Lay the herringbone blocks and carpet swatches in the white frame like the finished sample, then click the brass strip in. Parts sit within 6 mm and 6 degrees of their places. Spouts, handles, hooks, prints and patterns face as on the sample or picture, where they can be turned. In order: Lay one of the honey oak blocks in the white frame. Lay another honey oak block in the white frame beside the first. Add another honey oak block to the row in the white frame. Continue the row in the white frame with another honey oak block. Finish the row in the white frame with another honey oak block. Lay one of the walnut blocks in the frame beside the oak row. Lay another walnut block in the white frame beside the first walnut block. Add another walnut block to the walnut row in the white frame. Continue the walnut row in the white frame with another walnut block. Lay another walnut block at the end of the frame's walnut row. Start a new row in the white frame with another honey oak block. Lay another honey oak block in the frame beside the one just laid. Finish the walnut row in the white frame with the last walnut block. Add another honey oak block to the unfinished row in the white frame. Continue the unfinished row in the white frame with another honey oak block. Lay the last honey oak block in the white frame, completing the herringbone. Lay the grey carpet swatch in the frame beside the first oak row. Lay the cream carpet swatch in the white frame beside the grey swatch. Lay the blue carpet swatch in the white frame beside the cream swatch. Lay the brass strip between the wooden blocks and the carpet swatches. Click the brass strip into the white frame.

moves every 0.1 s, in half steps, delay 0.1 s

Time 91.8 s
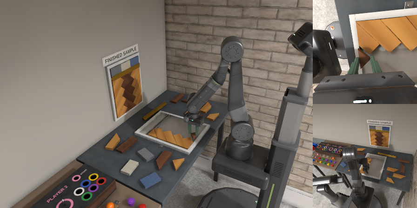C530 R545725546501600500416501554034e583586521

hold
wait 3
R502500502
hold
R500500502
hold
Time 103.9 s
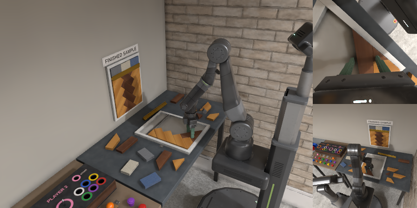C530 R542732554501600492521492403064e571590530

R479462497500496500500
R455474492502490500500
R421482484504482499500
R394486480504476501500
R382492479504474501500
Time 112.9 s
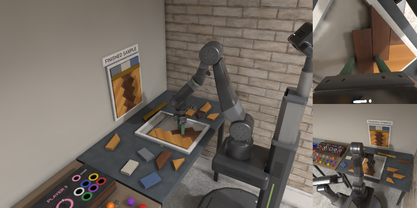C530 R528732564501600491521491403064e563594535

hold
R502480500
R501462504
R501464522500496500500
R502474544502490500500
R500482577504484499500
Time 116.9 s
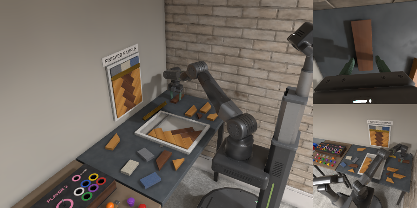C530 R527734678500600500585500447064e556641597

hold
R500498498500498500481
hold
hold
hold
hold
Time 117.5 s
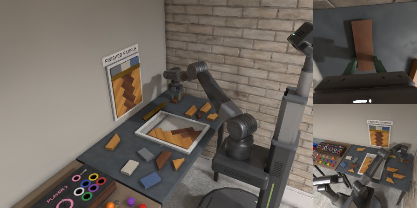C530 R527734678500600500585500447049e556641597

hold
R502498498500500500495
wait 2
R499474496
R499452494500498500500
R501444476500486500500
R499452450500470500500
R497460418500448500500
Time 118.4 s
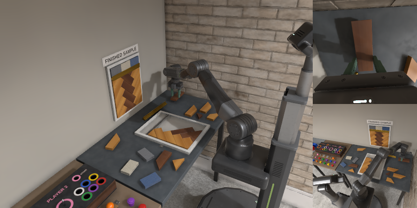C530 R527727676500600500587499451049e557636594

R498472391500430500500
R498484377500420500500
R499494373500418500500
R499498373500418500500
R499498373498416498500
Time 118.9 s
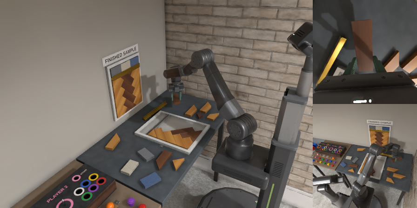C530 R526721647500600501599500515049e560614575

R497498373498416498500
R497498373500418500500
R497498373500418500500
R499498373498416500500
R497502373498416500500
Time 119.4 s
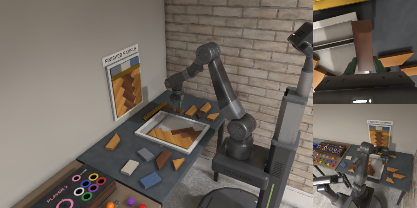C530 R525721612500600501557499582049e563600554

R498506375500418500500
R499512387500426500500
R500514405498438500500
R500512439498460500500
R500508470498480500500
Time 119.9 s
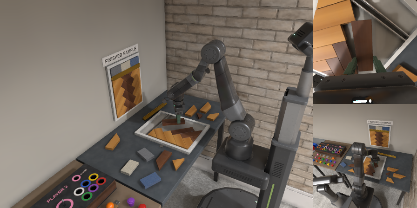C530 R525724580500600500487500599049e566593538

R500506488500492500500
R500504498
hold
hold
hold
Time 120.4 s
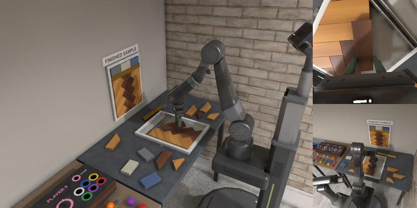C530 R524725576501600500478500598049e565594536

hold
hold
R502498500
R502498502
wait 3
R502508500
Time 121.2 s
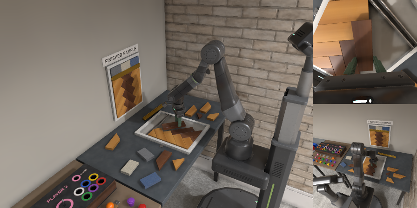C530 R524725576501600500478500598049e565594536

R500516500500500502500
R500520500
R502518500498500500500
R499516496490500499500
R497512492484500498515
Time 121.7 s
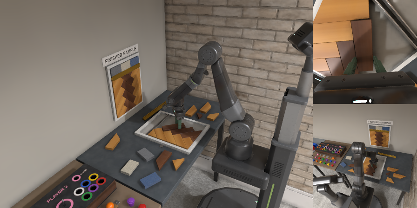C530 R524730576500600499478501598049e562595538

R497506494488500498500
hold
hold
hold
hold
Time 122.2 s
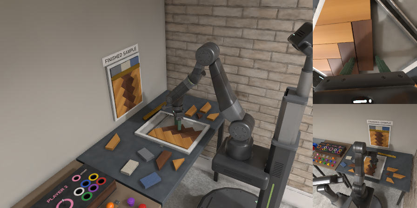C530 R524732575501600492478509597064e559597541

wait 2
R502480498
R501462496
R495464480502494500500
R487474459504484499500
R479480430506474501500
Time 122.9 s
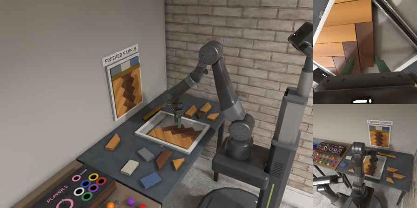C530 R523726574501600492476508597064e563595538

R470484407506466503500
R466492396506460503500
R463498392506460503500
R465500390504460503500
R465500392500460502500
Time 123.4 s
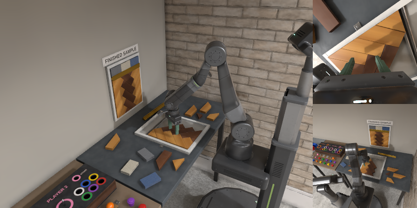C530 R515723549501600499447501585064e565591523

R463506392498460500500
R464514394498460500500
R467520404498462502500
R473522419498470502500
R483520446498480500500
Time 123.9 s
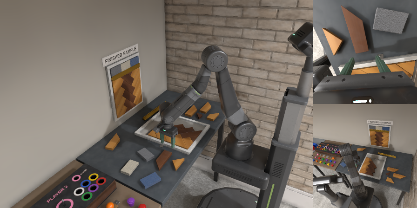C530 R505725520500600501419500558064e560593510

R490516473498490500500
R497510492
R500504500
R502502502500500500500
hold
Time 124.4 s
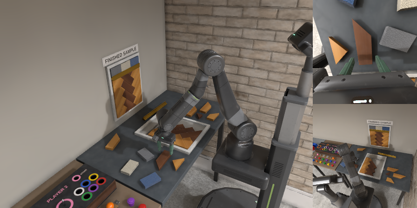C530 R502729512500600500414500550064e556596506

hold
hold
hold
R502508502
R503518504
R500522502
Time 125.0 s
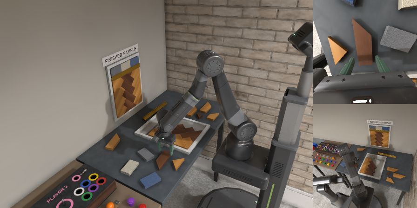C530 R502731512500600500414500550064e555596506

R500518502
R502510500
hold
hold
R502498502500500500481
hold
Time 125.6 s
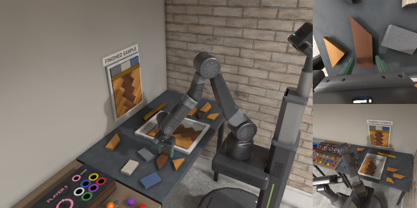C530 R502734512500600500414500550064e552598505

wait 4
R502498500500500500495
hold
hold
R500476502
R501454506
